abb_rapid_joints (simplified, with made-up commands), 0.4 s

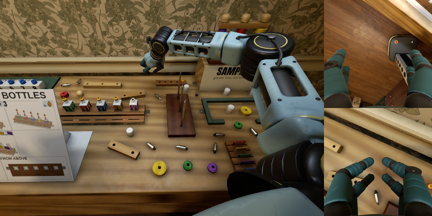R joints 101 46 -108 75 79 -53 129, 685 -307 119, 57 -2 -82, -5 -100 -1, 14, tips 19 -15 131, 19 15 131, -19 15 131, -19 -15 131. L joints 31 116 -14 119 -61 96 -69, 329 404 242, 0 0 -100, 0 -100 0, 112, tips 19 66 131, 19 -66 131, -19 -66 131, -19 66 131. Torso joints 679. Base. Head -30 48. Camera 122 -39 519, 58 -34 -74, -51 -86 0
T_ROB_R: MoveAbsJ [101.1,46.3,-108.5,75.5,79.3,-52.7,128.7], v10, fine, tool0;
T_ROB_R: g_MoveTo 13.7;
T_ROB_R: Set_thumb [18.8,-14.9,130.9];
T_ROB_R: Set_index [18.6,15.0,131.2];
T_ROB_R: Set_middle [-18.6,15.2,131.2];
T_ROB_R: Set_ring [-18.6,-15.2,131.3];
T_ROB_L: MoveAbsJ [31.1,115.7,-13.6,119.1,-61.0,95.7,-69.5], v10, fine, tool0;
T_ROB_L: g_MoveTo 111.7;
T_ROB_L: Set_thumb [18.6,66.1,131.1];
T_ROB_L: Set_index [18.6,-66.1,131.0];
T_ROB_L: Set_middle [-18.6,-66.1,131.0];
T_ROB_L: Set_ring [-18.6,66.1,131.0];
Set_torso [679.5];
Set_base [0.0,0.0,0.0];
Set_head [-30.4,47.5];

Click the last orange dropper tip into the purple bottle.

T_ROB_R: MoveAbsJ [98.8,60.1,-110.7,74.4,79.5,-47.6,123.3], v400, fine, tool0;
T_ROB_R: g_MoveTo 14.0;
T_ROB_R: Set_thumb [18.8,-15.6,131.7];
T_ROB_R: Set_index [18.6,15.3,131.6];
T_ROB_R: Set_middle [-18.6,15.5,131.4];
T_ROB_R: Set_ring [-18.6,-14.8,131.3];
T_ROB_L: MoveAbsJ [31.1,115.7,-13.6,119.1,-61.1,95.6,-69.4], v10, fine, tool0;
